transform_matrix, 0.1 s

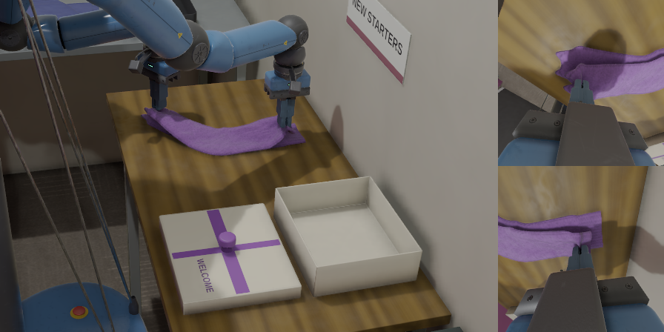R 579 20 857, 0 -1 -100, 100 -3 0, 4. L 319 174 859, 0 0 -100, 49 -87 0, 2. Base. Camera -109 -1507 1842, 31 77 -56, 94 -34 4
right matrix: 0.034 0.999 -0.003 0.579 0.999 -0.034 -0.008 0.020 -0.008 -0.003 -1.000 0.857; gripper: 0.004
left matrix: 0.869 0.494 -0.001 0.319 0.494 -0.869 -0.005 0.174 -0.003 0.003 -1.000 0.859; gripper: 0.002
base: 0.000 0.000 0.000

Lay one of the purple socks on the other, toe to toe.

right matrix: 0.034 0.999 0.010 0.587 0.999 -0.034 0.006 0.033 0.007 0.010 -1.000 0.833; gripper: 0.006
left matrix: 0.870 0.494 0.001 0.329 0.494 -0.870 0.001 0.188 0.001 0.000 -1.000 0.833; gripper: 0.005
